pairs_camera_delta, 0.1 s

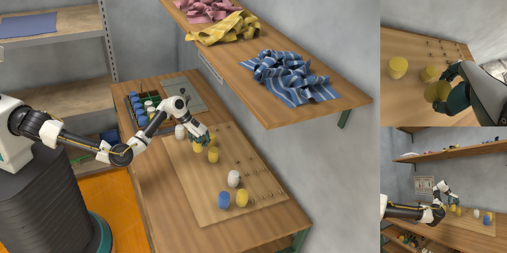R 40 70 1426, 0 76 65, 93 24 -28, 44, tips 15 13 124, 24 72 125, 6 71 125, -10 41 57, -22 42 52. Base. Camera 1116, 0 -76 -65

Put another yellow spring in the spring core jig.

position x=-25 y=-40 z=+26 rotation rx=+0.0 ry=-7.2 rz=-6.1 grip=-15 thumb thumb_x=+1 thumb_y=+16 thumb_z=-2 index index_x=-1 index_y=-9 index_z=-2 middle middle_x=+0 middle_y=-7 middle_z=-2 ring ring_x=+0 ring_y=+0 ring_z=+0 little little_x=+0 little_y=+0 little_z=-1 | base forward=+0 left=+0 turn_left=+0.0
